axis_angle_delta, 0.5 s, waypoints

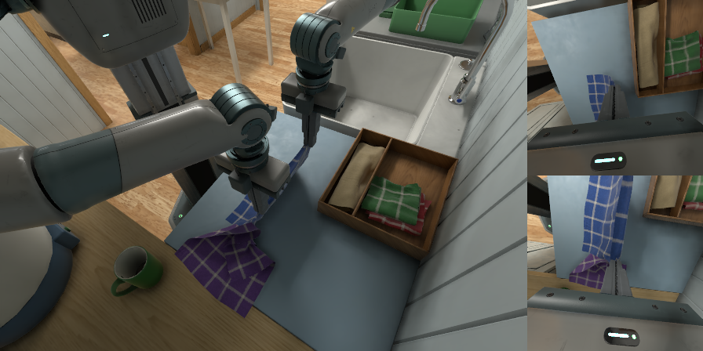R 534 29 169, -1 0 -100, 92 39 -1, 2. L 450 235 169, 0 0 -100, 92 38 0, 2. Base. Camera 802 -78 669, -54 25 -81, 55 83 -11

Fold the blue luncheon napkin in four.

right position: 0.2 0.0 -0.2; rotation: 0.27 -0.96 -0.05 0.3; gripper: 0.3
left position: 0.2 0.1 -0.2; rotation: 0.18 -0.98 0.09 0.4; gripper: 0.5
base: 0.0 0.0 0.0
